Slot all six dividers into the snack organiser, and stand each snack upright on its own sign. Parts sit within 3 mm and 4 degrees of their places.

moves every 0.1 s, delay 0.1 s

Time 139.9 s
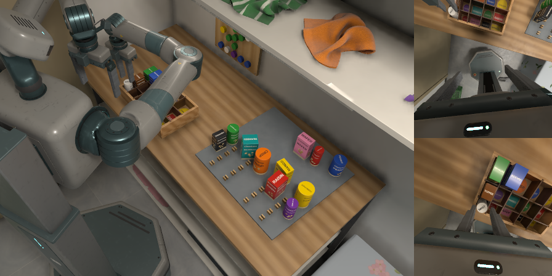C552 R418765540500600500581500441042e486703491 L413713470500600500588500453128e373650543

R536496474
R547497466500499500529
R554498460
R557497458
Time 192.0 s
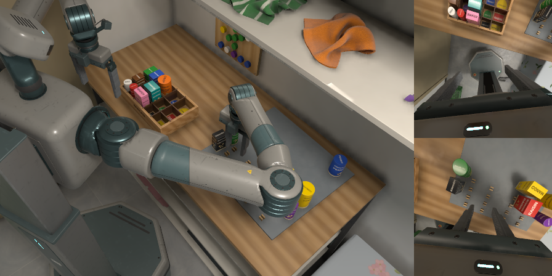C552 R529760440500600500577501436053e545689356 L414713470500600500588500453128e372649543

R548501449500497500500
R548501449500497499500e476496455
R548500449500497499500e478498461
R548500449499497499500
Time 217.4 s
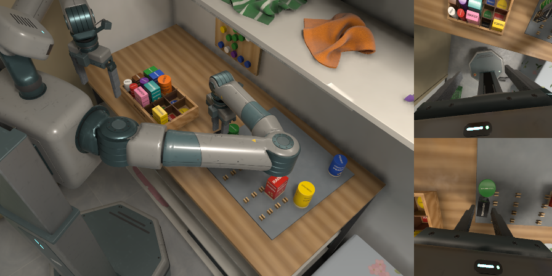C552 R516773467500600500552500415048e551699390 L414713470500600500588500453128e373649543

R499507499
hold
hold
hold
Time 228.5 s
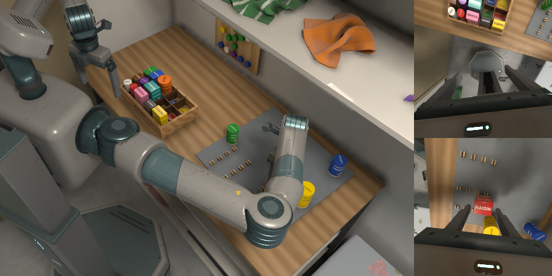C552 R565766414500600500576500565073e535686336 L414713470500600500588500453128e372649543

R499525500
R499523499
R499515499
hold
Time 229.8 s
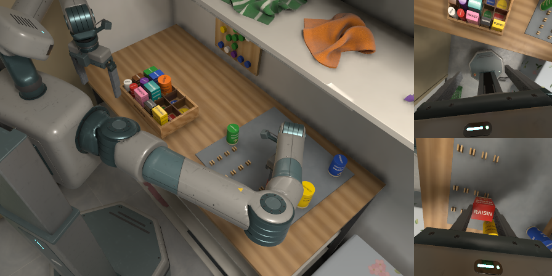C552 R566775414500600500575500567059e535686337 L414713470500600500588500453128e372649543

R498484500
R498470501
R494462503500502500500
R488464509500505500500
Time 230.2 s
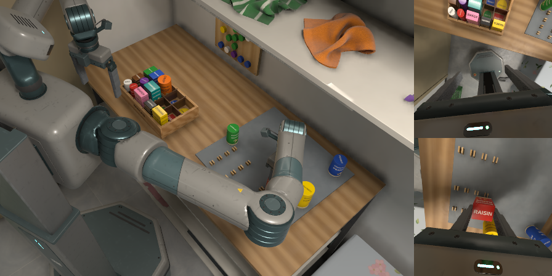C552 R566772414500600500575500567058e535686337 L414713470500600500588500453128e372649543

R474473520500512500500
R462482532500517500500
R452487540500522500500
R447489544500523500500
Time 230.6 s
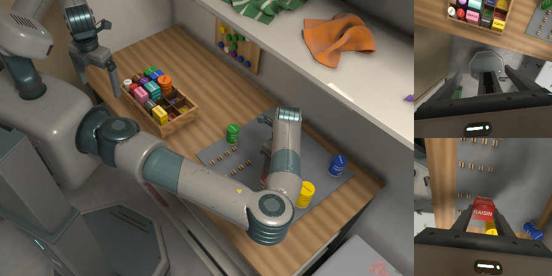C552 R561762418500600500580500560058e536686338 L414713469500600500588500453128e372649543

R445489544500524501500
R445489544500524501500
R445490544500525501500
R446490545500525500500e519506555 Le501502500
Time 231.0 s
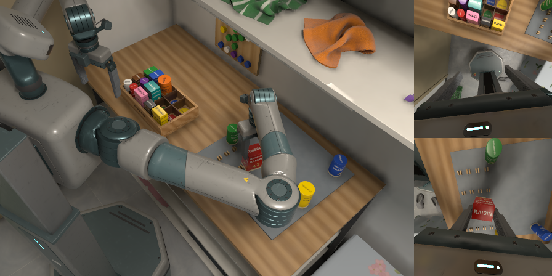C552 R542758435500600500594500534058e542688350 L414713470500600500588500453128e372649543

R446490545500525500500
R446489545500525500500
R445489544500525500500
R445489544501525500500
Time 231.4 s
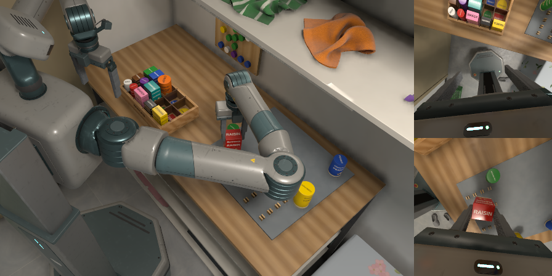C552 R524755451500600499600500505058e549690370 L414713470500600500588500453128e372649543

R445489544501524500500
R445489545501524500500e500500577
R445489545500525500500e496498579
R445489544500525500500e490496580
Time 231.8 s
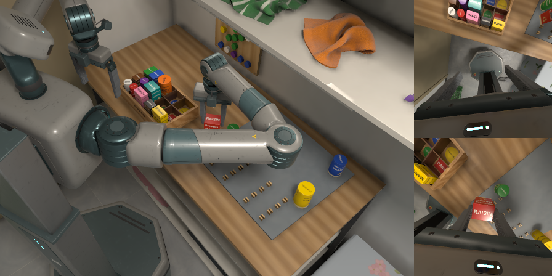C552 R509752464500600500598500481058e551691395 L414713470500600500588500453128e373649543

R445489544500525501500e485497578
R445489544501525501500e481495574
R446490544501525500500
R447490543501524500500
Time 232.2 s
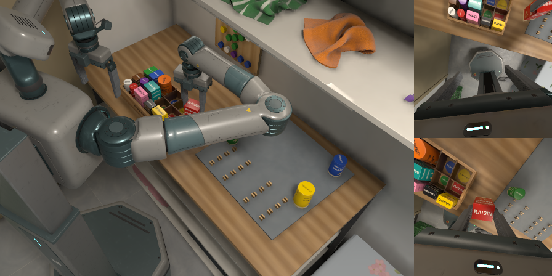C552 R489748482500600499587500450058e547690422 L414713470500600500588500453128e373649543

R451492540501522500500
R456491535501519500500
R465492528501515500500
R473494520500512500500
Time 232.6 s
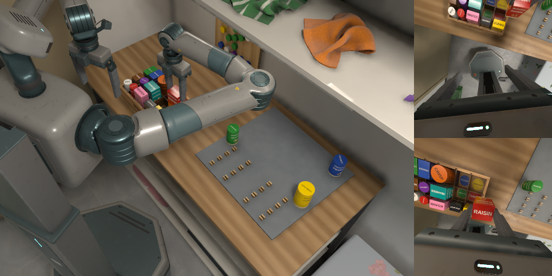C552 R473746496500600500571500429058e538688444 L414713470500600500588500453128e373648543

R484496512
hold
hold
hold
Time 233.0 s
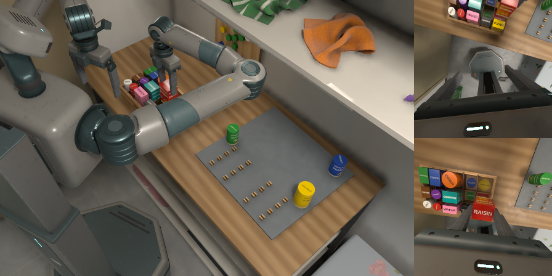C552 R466744501500600499563499422058e533687452 L413713470500600500588500453128e373648543

R499499499
hold
hold
R499500498
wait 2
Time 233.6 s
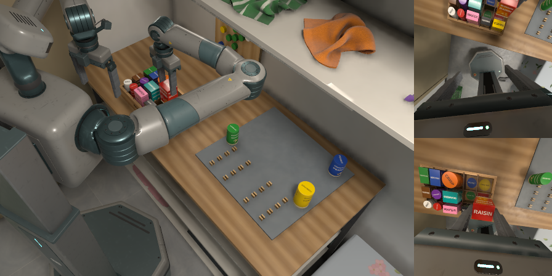C552 R466745501500600500563500422058e533687452 L414713470500600500588500453128e373648543

hold
hold
R499508500
R499518501
R500530501
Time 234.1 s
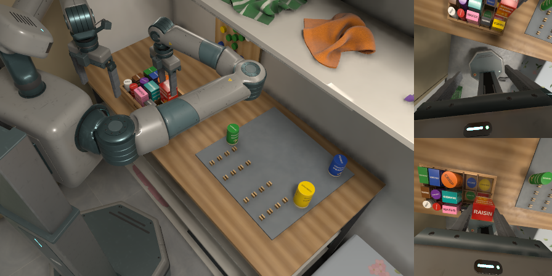C552 R466746501500600500563500422058e534688452 L414713470500600500588500453128e373648543

R500536500501500500500
R499540499
R499542499
R499539499
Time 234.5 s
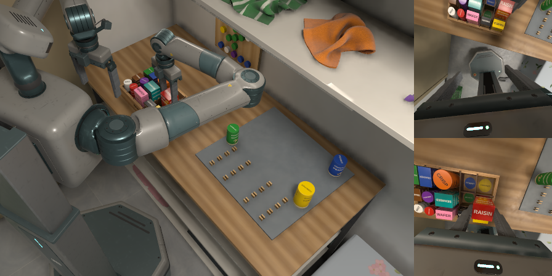C552 R466759502500600500563500422058e534695451 L414713470500600500588500453128e373648543

R499535500
R499527499
R499519499
R499510499
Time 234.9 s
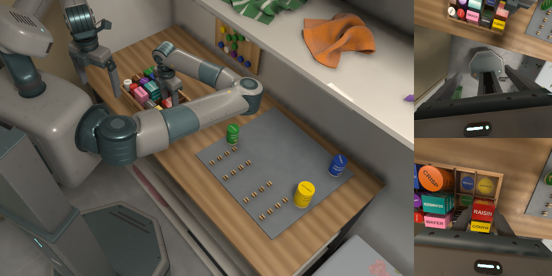C552 R466770502500600500563500422058e533703450 L414713470500600500588500453128e373648543

hold
hold
hold
R499499500500500500510
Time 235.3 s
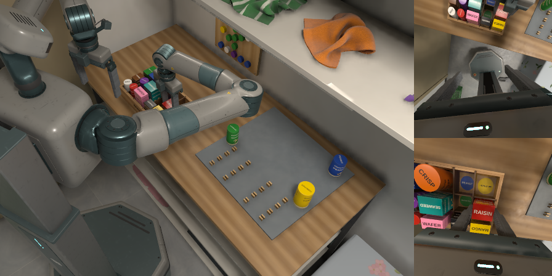C552 R466772501500600500563500422058e533705450 L414713470500600500588500453128e373648543

R499499500500500500508
hold
R499499499
R499492499
R499478499
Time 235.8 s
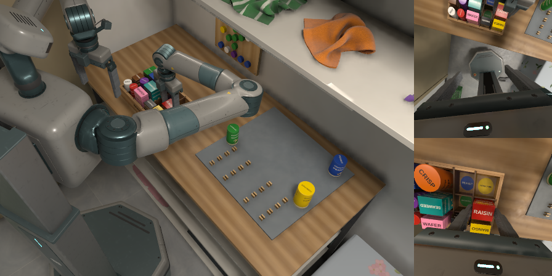C552 R466772502500600500563500422066e533705450 L414713470500600500588500453128e373648543

R500466499
R503462498
R513468493
R529480487
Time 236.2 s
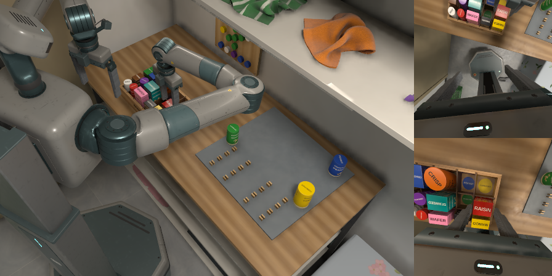C552 R467764501500600501563501422066e534700450 L414713470500600500588500453128e373648543

R545490481500499500495
R556497476
R561502474500498500500e526496442
R562507473e523498440
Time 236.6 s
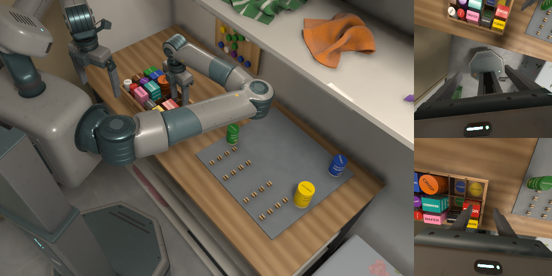C552 R479759496500600501564501423061e541697438 L414713470500600500588500453128e373648543

R562510474e519499441
R561513474499499499500e516500443
R561513474
R560513474500498499500
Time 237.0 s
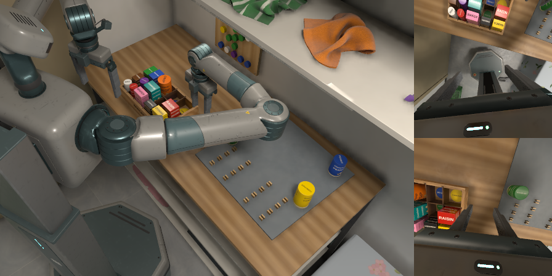C552 R500762487499600500565501424061e548696417 L414713470500600500588500453128e373648543

R557512476
R551511478
R542508482
R533506486
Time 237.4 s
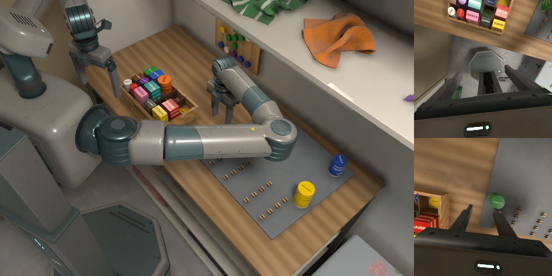C552 R520766479500600500566500425061e551697400 L414713470500600500588500453128e373649543

R522504491
hold
hold
R500499499500499500500
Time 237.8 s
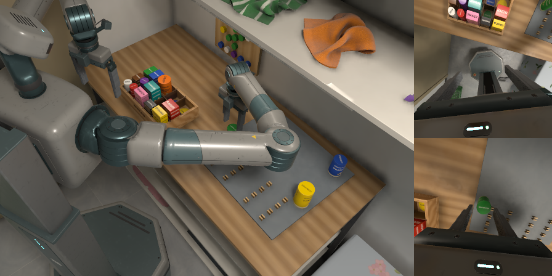C552 R529769475500600500566500425061e551697393 L414713470500600500588500453128e373649543

hold
hold
hold
hold
